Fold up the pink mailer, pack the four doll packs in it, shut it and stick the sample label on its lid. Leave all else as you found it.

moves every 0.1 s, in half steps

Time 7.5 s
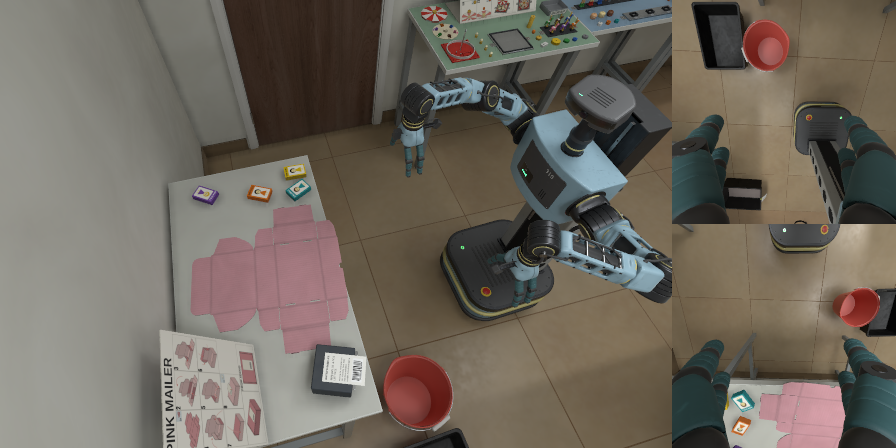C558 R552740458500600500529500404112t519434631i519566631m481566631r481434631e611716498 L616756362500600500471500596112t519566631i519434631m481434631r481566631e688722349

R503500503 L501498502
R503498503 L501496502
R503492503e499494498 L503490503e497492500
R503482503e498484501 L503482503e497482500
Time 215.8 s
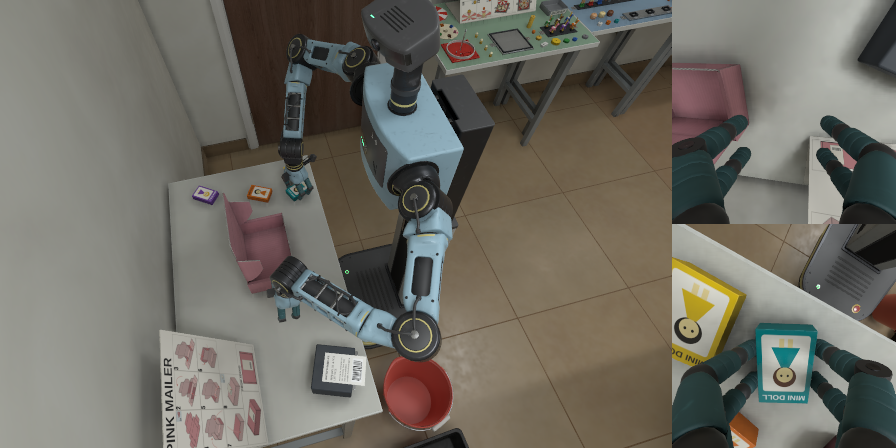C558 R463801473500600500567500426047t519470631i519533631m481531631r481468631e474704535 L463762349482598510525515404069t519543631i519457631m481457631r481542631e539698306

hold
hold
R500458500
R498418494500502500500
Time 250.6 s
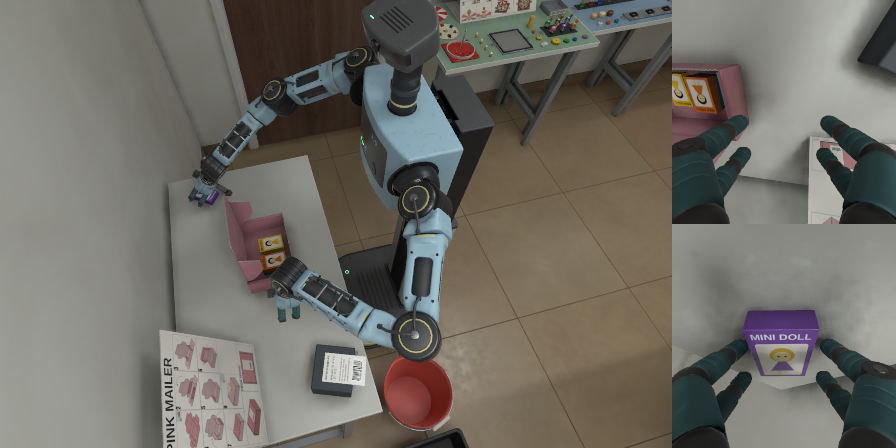C558 R375799468453587518465500406067t519459631i519542631m481541631r481459631e457712494 L463762349482598510525515404069t519543631i519457631m481457631r481542631e539698306

Rt500505500r500504500
Rt500505500i500495500m500495500r500505500
Rt500505500m500495500r500505500
Rt500505500i500495500m500495500r500505500
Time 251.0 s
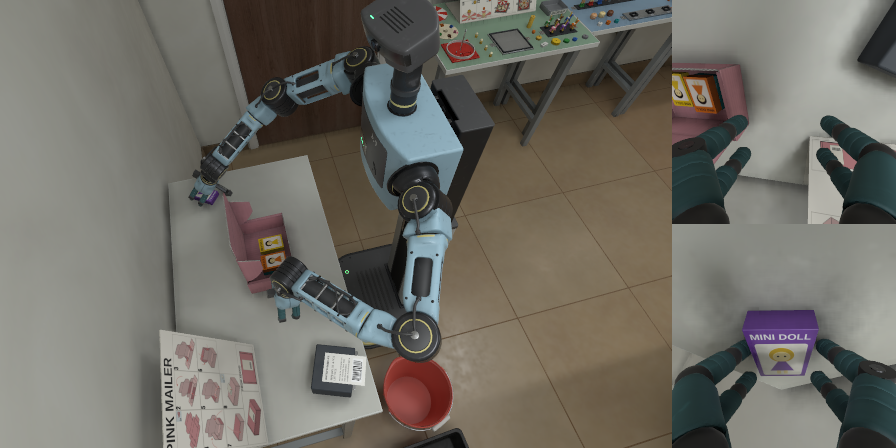C558 R375799468453587518465500406058t519465631i519538631m481535631r481464631e457712494 L463762349482598510525515404069t519543631i519457631m481457631r481542631e539698306

Rt500505500i500495500m500495500r500505500
Rt500505500i500495500m500495500r500505500
Rt500505500i500495500m500495500r500505500
Rt500505500i500495500m500495500r500505500
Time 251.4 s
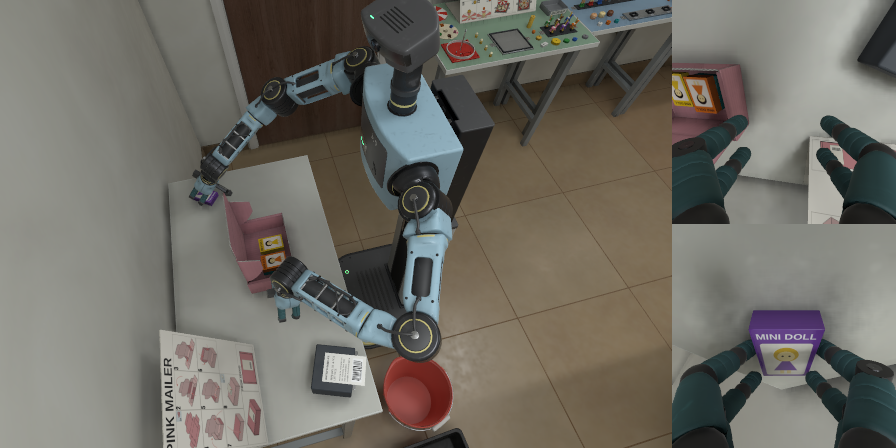C558 R375799468453587518465500406050t519469631i519535631m481530631r481469631e457712494 L463762349482598510525515404069t519543631i519457631m481457631r481542631e539698306

Rt500500499i500499500m500494500r500505500
Rt500499500m500494500r500506500
Rm500494500r500506500
Rm500494500r500506500
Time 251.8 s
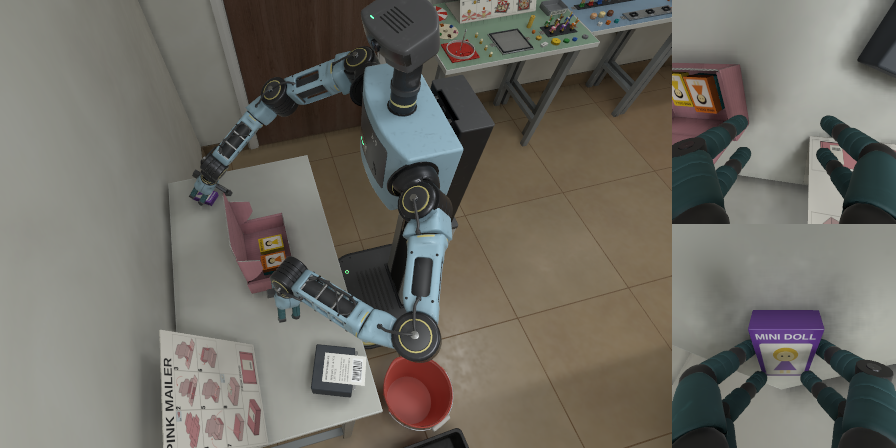C558 R375799468453587517465500406051t519468631i519535631m481525631r481474631e457712494 L463762349482598510525515404069t519543631i519457631m481457631r481542631e539698306

Rm500497500r500506500
Rm500499500r500506500
Rt500502500i500497500m500495499r500504499
Rt500506499i500491499m500489497r500509497
Rt500508498i500487497m500485495r500513495
Ri500487498
Rr500513496
Ri500489498m500486496
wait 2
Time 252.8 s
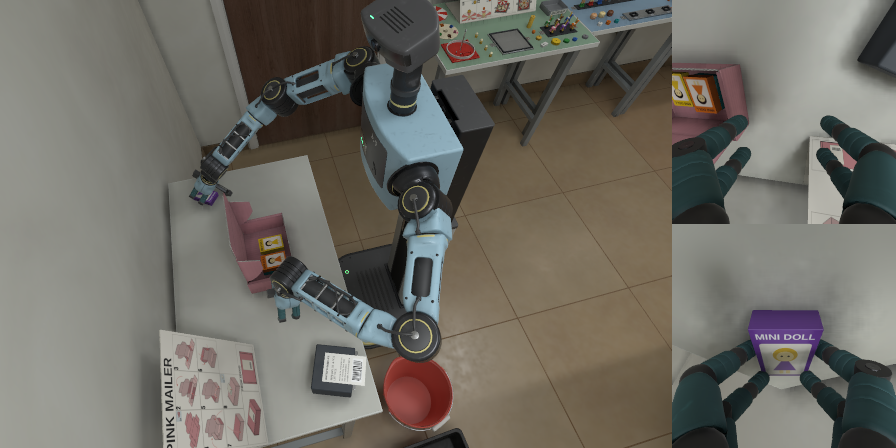C558 R375799468453586518465500406047t519470631i519533631m481524631r481477631e457712494 L463762349482598510525515404069t519543631i519457631m481457631r481542631e539698306

R504458502
R513420500500498500500e489452552
R540406492500492500500e494442576
R571422485500484500500e503450581
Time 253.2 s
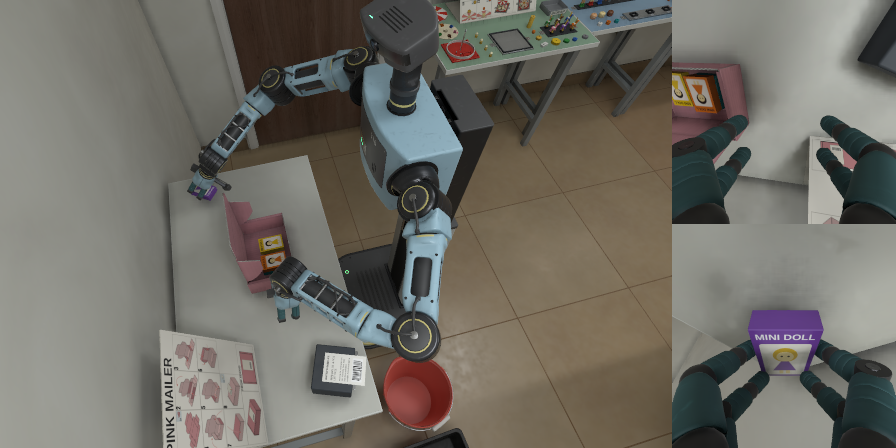C558 R378789467453586517467500406047t519470631i519533631m481524631r481477631e456706503 L463762349482598510525515404069t519543631i519457631m481457631r481542631e539698306

R596448477499478498500e512466576
R609466471499476498500e516476565
R613478470502476499500
R616482470502474499500
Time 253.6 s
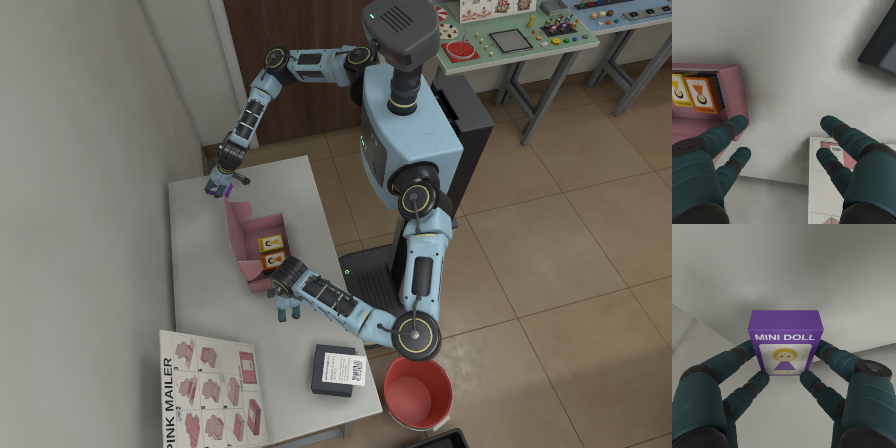C558 R396781462451586510480500402047t519470630i519533631m481524631r481477631e459700516 L463762349482598510525515404069t519543631i519457631m481457631r481542631e539698306

R616484470500474500500
R616484470499474498500
R616484470499474498500
R616484470500476497500
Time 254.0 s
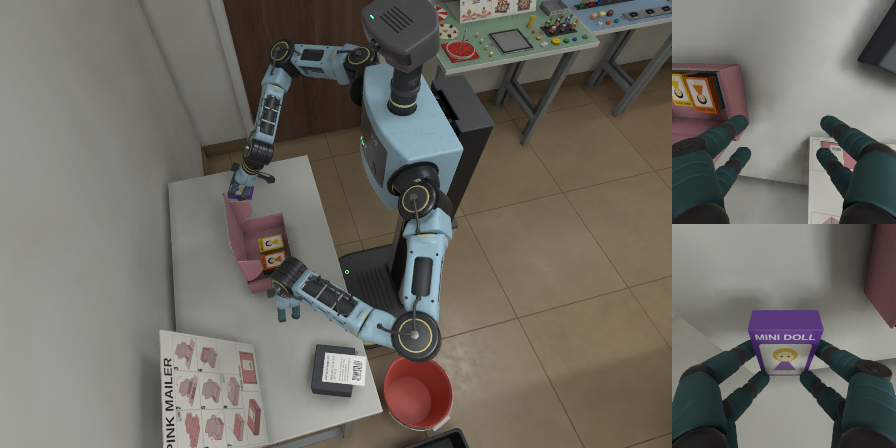C558 R416778456450586502496500400047t519470630i519533631m481524631r481477631e462700523 L463762349482598510525515404069t519543631i519457631m481457631r481542631e539698306

R616484467502474499500e506498510
R614484464500474500500e501500502
R607484454500474500500
R597488441500476500500
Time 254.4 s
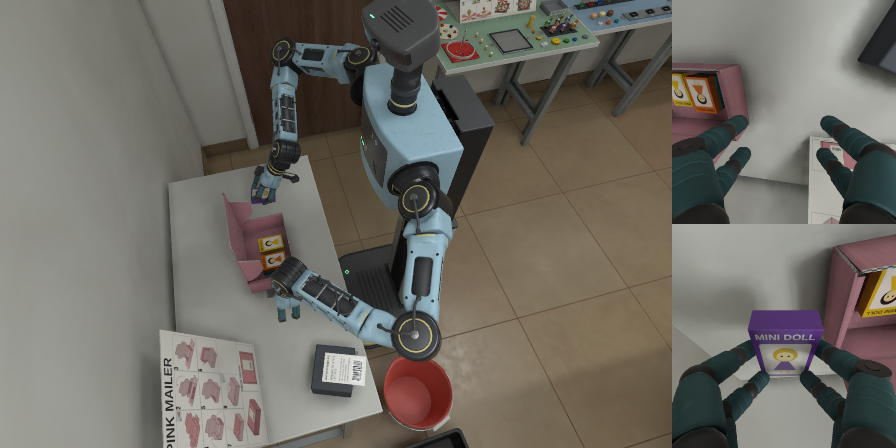C558 R436775449450586494512500401047t519470630i519533631m481524631r481477631e463700524 L463762349482598510525515404069t519543631i519457631m481457631r481542631e539698306

R576492420500476500500
R554498402499478498500
R529504392
R511512389e472526390
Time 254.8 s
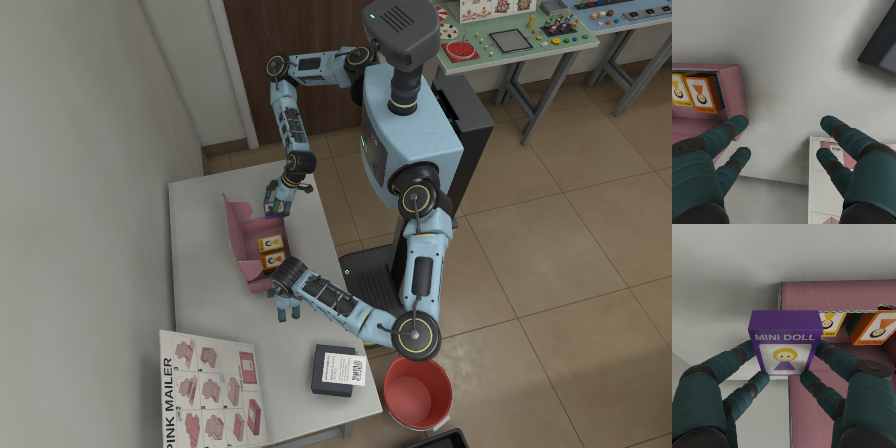C558 R447775432451587488525500403047t519470630i519533631m481524631r481477631e458705511 L463762349482598510525515404069t519543631i519457631m481457631r481542631e539698306

R485522395
R465532409
R468524443
R484512475
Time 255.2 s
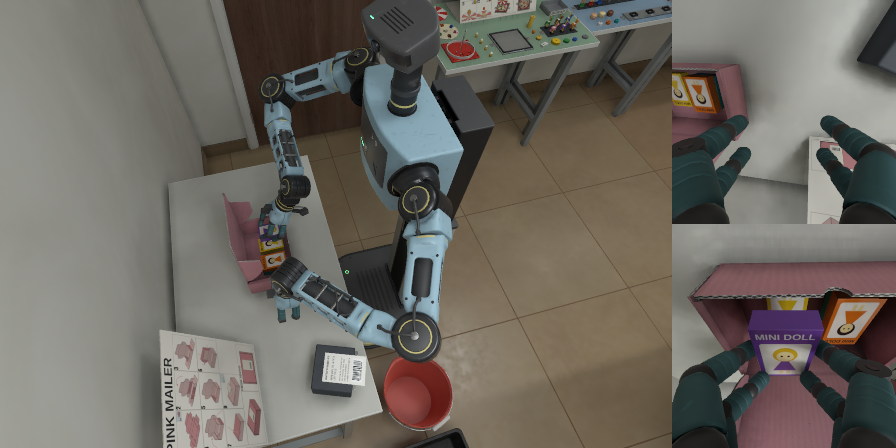C558 R443780415452587488525500403047t519470630i519533631m481524631r481477631e456709494 L463763349482598510525515404069t519543631i519457631m481457631r481542631e539698306

hold
hold
hold
hold
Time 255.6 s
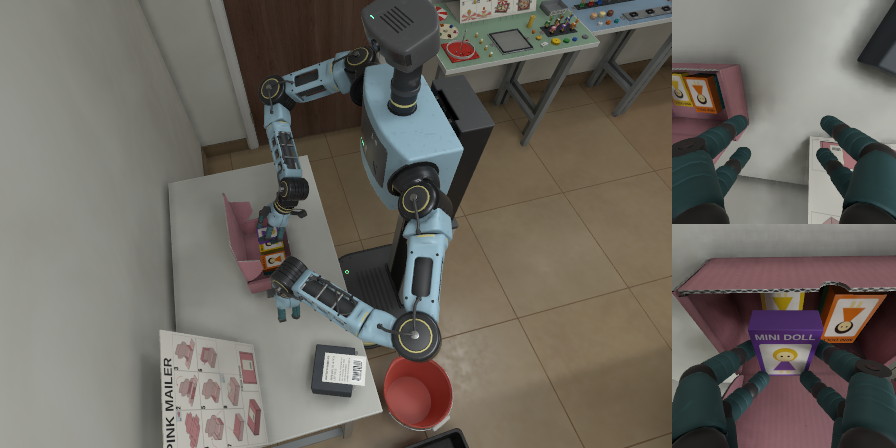C558 R442780414452587487525500403047t519470630i519533631m481524631r481477631e456709493 L463762349482598510525515404069t519543631i519457631m481457631r481542631e539698306

hold
R501500504
R500498506
hold
hold
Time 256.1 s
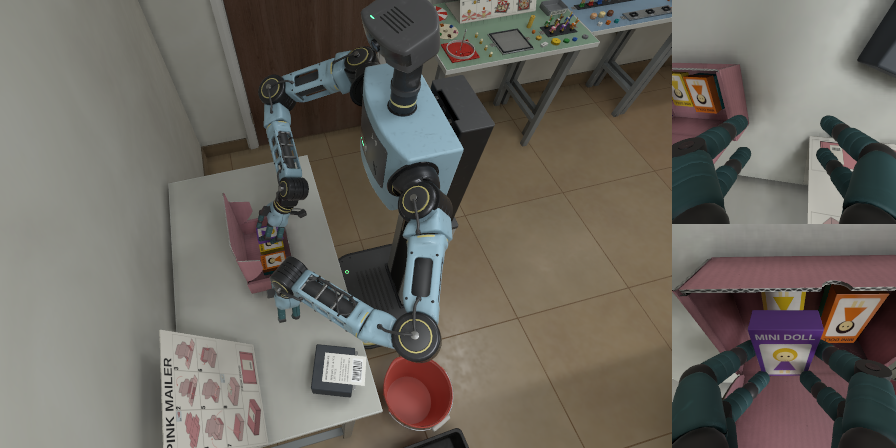C558 R442780415452587487525500403047t519470630i519533631m481524631r481477631e456709494 L463762349482598510525515404069t519543631i519457631m481457631r481542631e539698306

hold
R494510500
R490522498
R492538499
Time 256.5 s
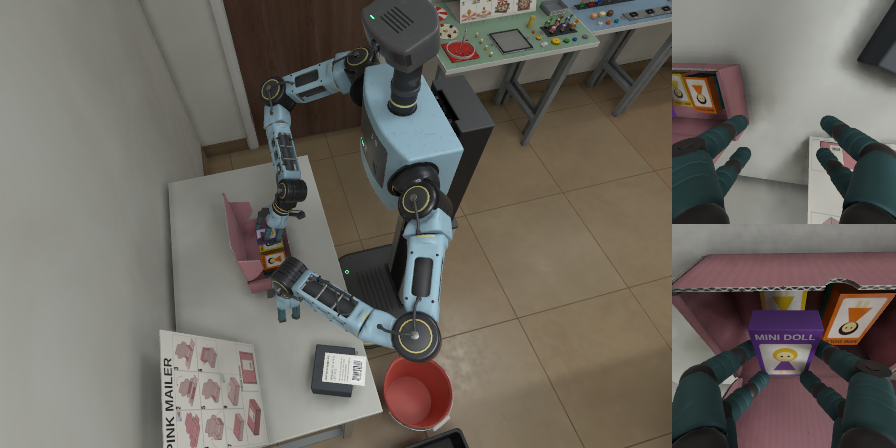C558 R440783414452587487525500403047t519470630i519533631m481524631r481477631e456710493 L463762349482598510525515404069t519543631i519457631m481457631r481542631e539698306

R497548500
R501544502
R503534503
R503526503
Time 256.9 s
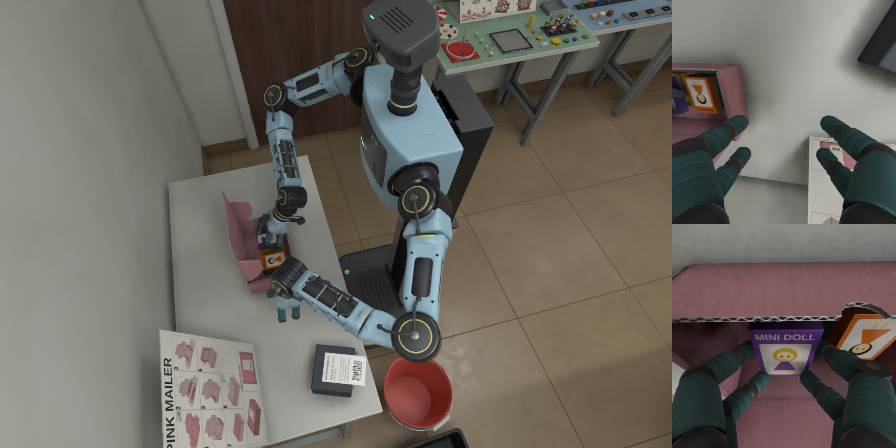C558 R440790414452587487525500403047t519470630i519533631m481524631r481477631e457714492 L463762349482598510525515404069t519543631i519457631m481457631r481542631e539698306

R501522502
R501516502
hold
hold
hold
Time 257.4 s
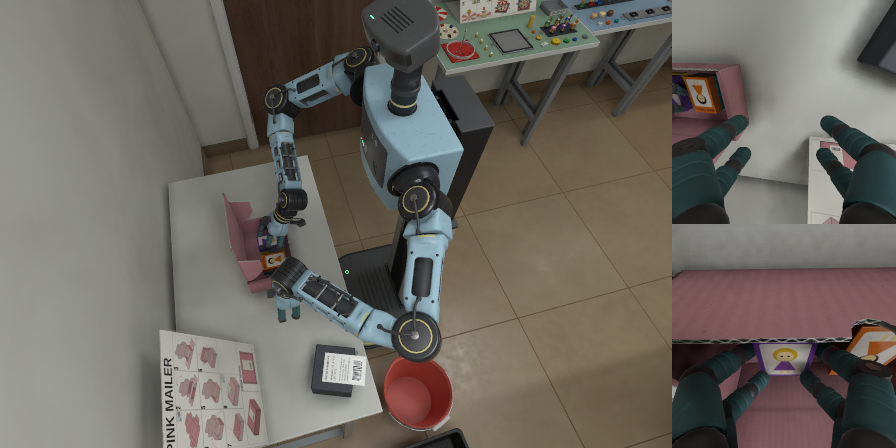C558 R440793414452587487525500403048t519469630i519533631m481524631r481477631e458715491 L463762349482598510525515404069t519543631i519457631m481457631r481542631e539698306

Rt500503499i500494499m500493498r500507498
Rt500499500i500499500m500499500r500499500
Rt500498500i500502500m500502500r500498500
Rt500496500i500504500m500505500r500495500
Rt500491500i500509500m500516500r500484500
Rm500517499r500482499
Rt500497500i500503500r500486499
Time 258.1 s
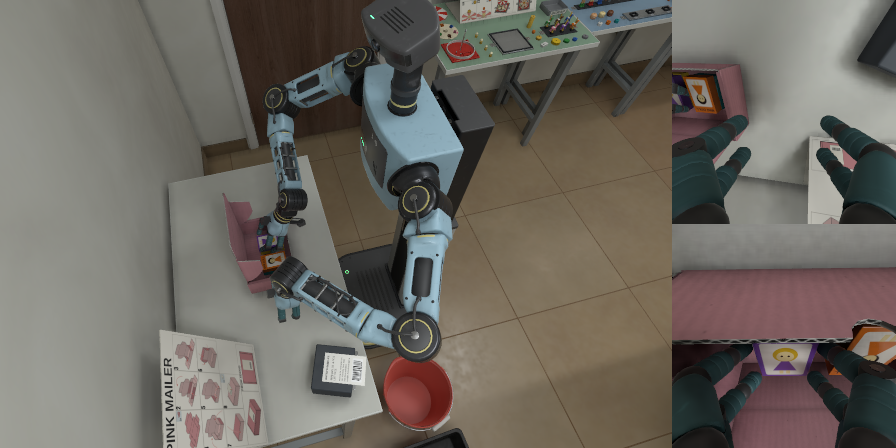C558 R440793414452587487525500403063t519461631i519540631m481535631r481465631e458715491 L463762349482598510525515404069t519543631i519457631m481457631r481542631e539698306

Ri500499500m500504500r500495500
Rm500499500r500501500
Ri500498500
Rt500501501
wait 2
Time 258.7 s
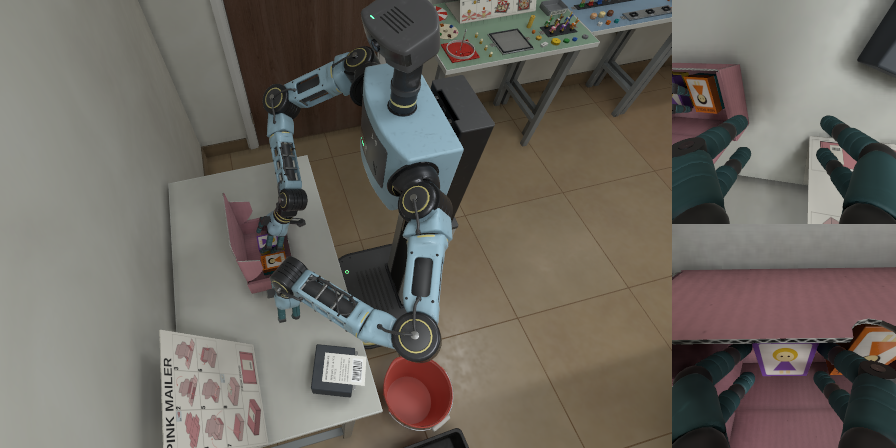C558 R440793414452587487525500403061t519462631i519539631m481539631r481461631e458715491 L463762349482598510525515404069t519543631i519457631m481457631r481542631e539698306

R501484502 L492480528496508501500t500488500i500512500m500512500r500488500
R505466503t500506500i500494500m500494500r500506500 L481462552493516501500
R527444511497498497500t500512500i500488500m500488500r500512500e490474519 L475452566490528503500t500488500i500512500m500512500r500488500
R551428523495498494500t500512500i500488500m500488500r500512500e488468536 L473452564487534503500t500499500i500503500m500503500r500497500
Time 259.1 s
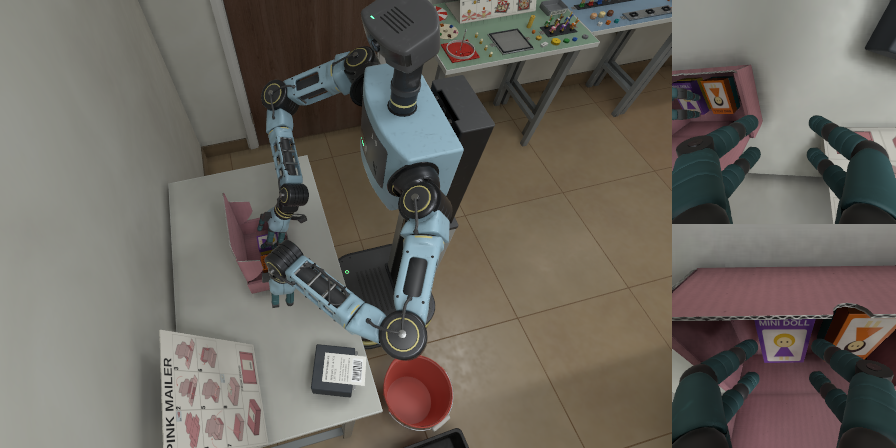C558 R443786415453587486526498403046t519470632i519532631m481532631r481468631e457713493 L460756357482598508513511401046t519530631i519468631m481469631r481531631e533700308

R550418541488496489500t500512500i500488500m500488500r500512500e494462568 L475454563485540504500t500492499i500511498m500511498r500489498
R533418561483496486500t500511500i500488500m500488500r500512500e503454600 L478454561483540504500t500495500i500505500m500505500r500495500
R505426580480496483500t500506500i500490500m500489500r500510500 L478456561483540504500i500505500m500505500
R482434594479494481500t500505500i500495500m500495500r500505500 L478456561483540504500t500492498i500513497m500513497r500488497
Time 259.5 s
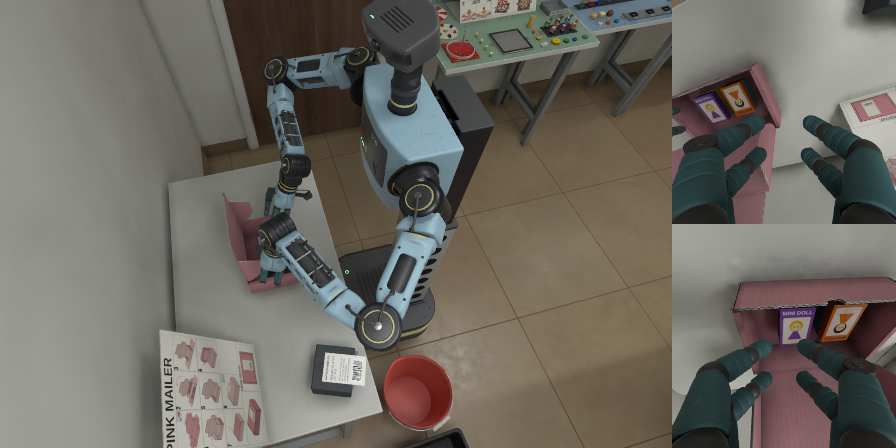C558 R448772426461589476528486405022t519481632i519519631m481519631r481481631e458705509 L455748368481598502488500401035t519525631i519475631m481475631r481526631e521701312

R470442601479494481500t500503499 L476456562485540504500t500499500i500501500m500501500r500499500
R465444601479494481500t500506498i500494498m500494498r500506498 L478456561485540504500t500501501i500498501r500501501
R459448597479496481500t500501500i500498500m500498500r500502500 L479456559485540504500
R448456591479496481500 L478456558484542506500m500497501r500503501
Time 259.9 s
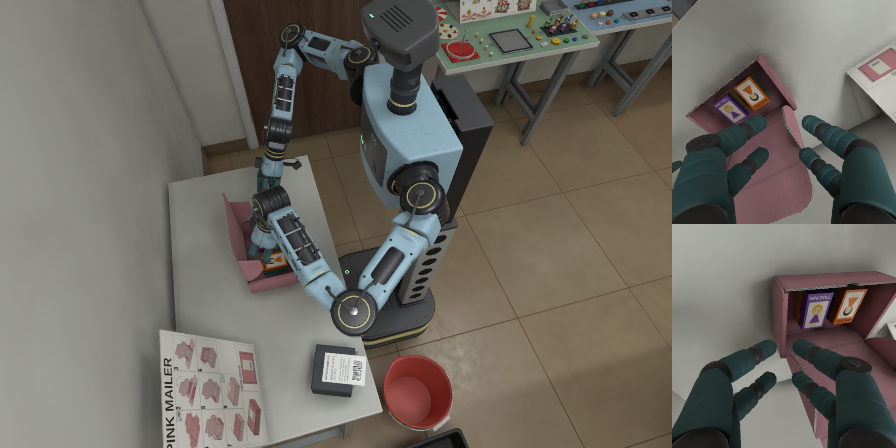C558 R442763442471589464529472408014t519486630i519516630m481516630r481484630e470694534 L451741378479598499466491406033t519525631i519476631m481476631r481524631e509699319

R429480568479494481500t500498501 L478458558484542506500t500501500
R409506541477494482500 L478458558483540504500m500499500
R398530510477496482500 L477458556484540503500
R399546489477496482500 L477458556485540504500
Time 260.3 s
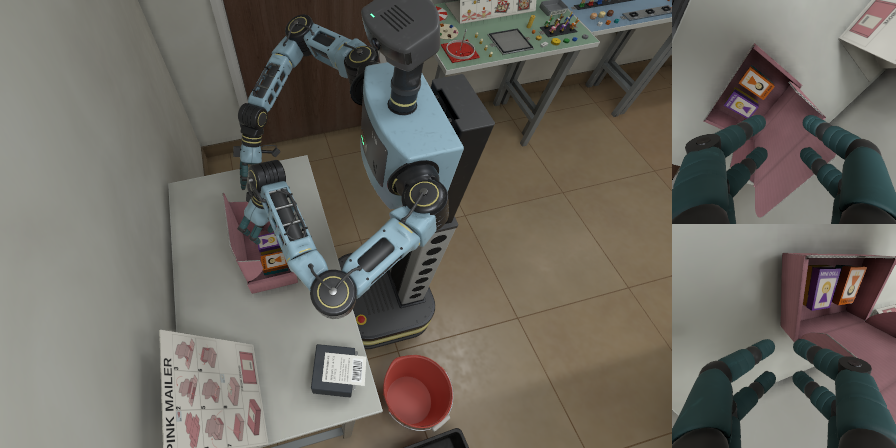C558 R425764450485585450527455415017t519484631i519517631m481517631r481483631e474691539 L446733390475597494441480422035t519526631i519475631m481475631r481525631e499696327

R401554476479496484500 L475460558485540504500
R405556471479496484500 L477462559485540504500
R411560466480496483500e447558409 L474468562485540504500
R421566459480494483500 L471474561485540504500
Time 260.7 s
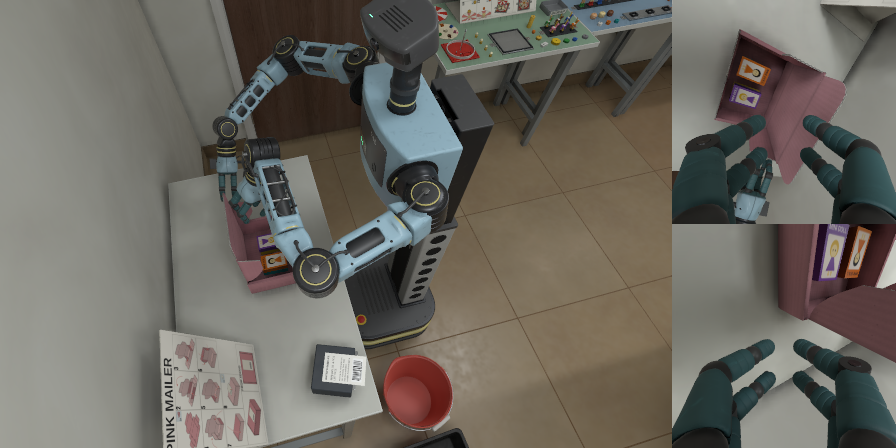C558 R409773446495580440524442422017t519484631i519517631m481517631r481483631e465700527 L442727399472596492426473439035t519526631i519475631m481475631r481525631e490691337

R445574444479494484500 L465484561484540506500
R472580430479496484500 L463492558484540506500
R501578415480496483500 L455498552485542504500
R521570407483496486500 L445502541487540506500
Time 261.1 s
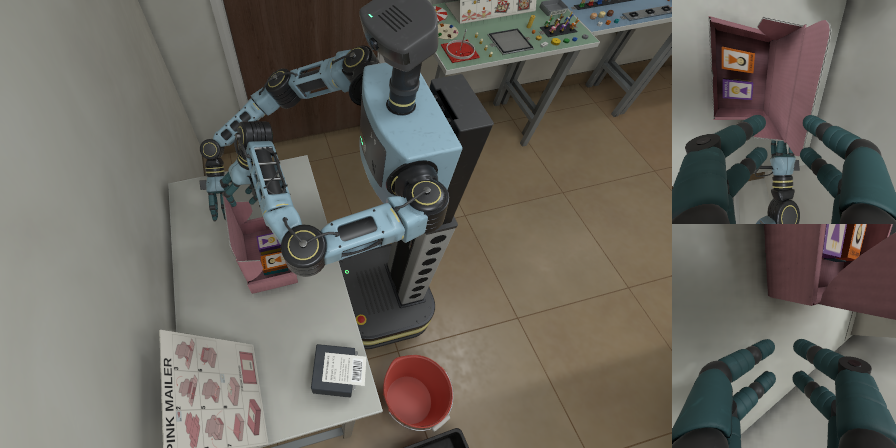C558 R401788433506569428519428433017t519484631i519517631m481517631r481483631e460713505 L433725411467594490413465466035t519526631i519475631m481475631r481525631e484687348

R536552397489498491500 L427508519491528505500
R537534395 L416514497495516504500
R529516426 L438512489
R516506463 L469506492
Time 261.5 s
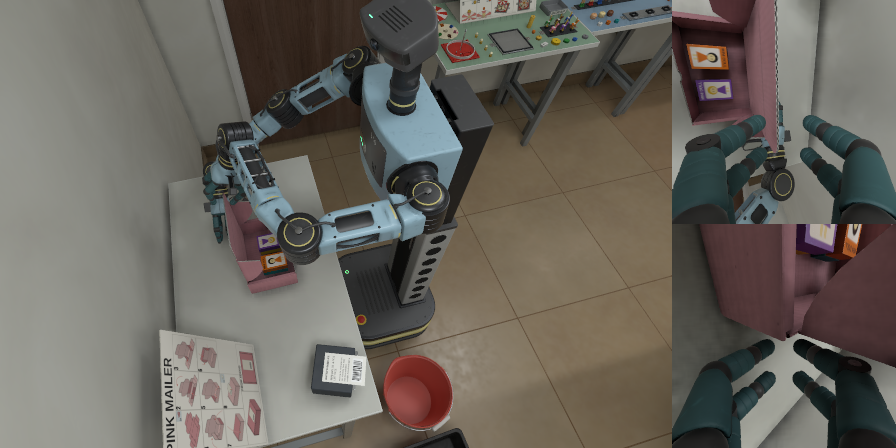C558 R406794417509567426517426435017t519484631i519517631m481517631r481483631e461720489 L420727412465593490410463477035t519526631i519475631m481475631r481525631e482686355

hold
L502498499
hold
hold
hold
